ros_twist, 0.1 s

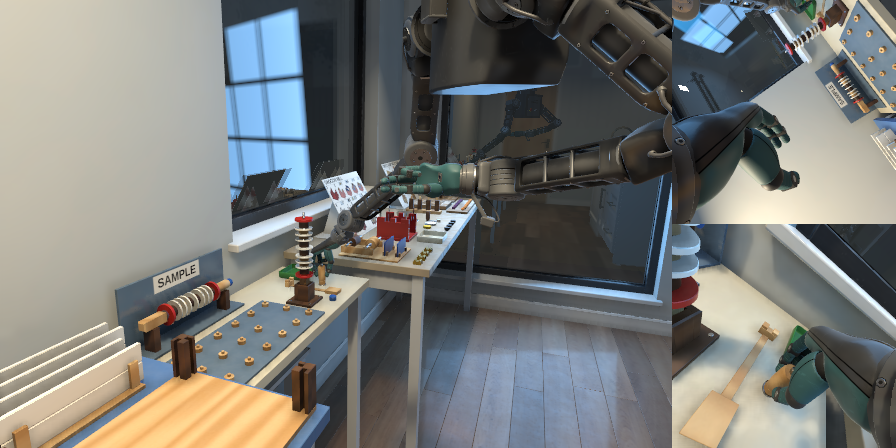R 280 -590 37, -1 -1 -100, 86 -51 0, 20, tips 15 29 124, 24 64 126, 6 63 125, -10 41 61. L 188 42 430, 97 23 -2, -23 97 -1, 45, tips 15 -17 124, 24 -77 126, 7 -77 125, -10 -40 66. Base. Camera 414 939 557, -12 -97 -22, -99 12 0

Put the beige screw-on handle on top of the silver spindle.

right_twist: {linear: {x: 0.000, y: 0.000, z: 0.000}, angular: {x: 0.00, y: 0.00, z: 0.00}}
right_gripper: {position: 0.005}
right_thumb: {thumb_x: 0.000, thumb_y: 0.000, thumb_z: 0.000}
right_index: {index_x: 0.000, index_y: 0.000, index_z: 0.000}
right_middle: {middle_x: 0.000, middle_y: 0.000, middle_z: 0.000}
right_ring: {ring_x: 0.000, ring_y: 0.005, ring_z: -0.016}
left_twist: {linear: {x: 0.000, y: 0.000, z: 0.000}, angular: {x: 0.00, y: 0.00, z: 0.00}}
left_gripper: {position: 0.045}
left_thumb: {thumb_x: 0.000, thumb_y: 0.000, thumb_z: 0.000}
left_index: {index_x: 0.000, index_y: 0.000, index_z: 0.000}
left_middle: {middle_x: 0.000, middle_y: 0.000, middle_z: 0.000}
left_ring: {ring_x: 0.000, ring_y: 0.000, ring_z: 0.000}
cmd_vel: {linear: {x: 0.000, y: 0.000}, angular: {z: 0.00}}
